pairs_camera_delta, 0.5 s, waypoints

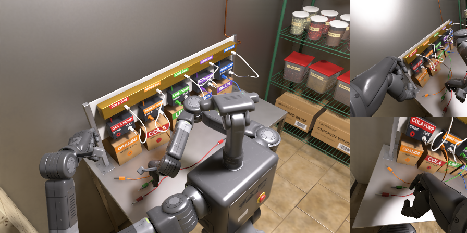R -103 281 1168, -17 80 57, -31 -60 74, 19, tips 16 23 106, 17 70 108, 6 44 74, -10 40 66, -22 39 59. L -263 107 905, 24 38 89, 18 88 -43, 18, tips 17 -24 106, 17 -70 108, 6 -44 74, -10 -40 66, -21 -39 60. Base. Camera 1103, -6 -76 -64

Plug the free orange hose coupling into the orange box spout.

R: position x=+0 y=+0 z=+0 rotation rx=+0.0 ry=+0.0 rz=+0.0 grip=+1 thumb thumb_x=+0 thumb_y=-1 thumb_z=+0 index index_x=+0 index_y=+1 index_z=+0 middle middle_x=+0 middle_y=+0 middle_z=+0 ring ring_x=+0 ring_y=+0 ring_z=-1 little little_x=+0 little_y=+0 little_z=-1 | L: position x=+1 y=+0 z=+0 rotation rx=+0.0 ry=+0.0 rz=+0.1 grip=+1 thumb thumb_x=+0 thumb_y=+0 thumb_z=+0 index index_x=+0 index_y=+0 index_z=+0 middle middle_x=+0 middle_y=+0 middle_z=+0 ring ring_x=+0 ring_y=+0 ring_z=+0 little little_x=+0 little_y=+0 little_z=+0 | base forward=-1 left=+71 turn_left=+0.1
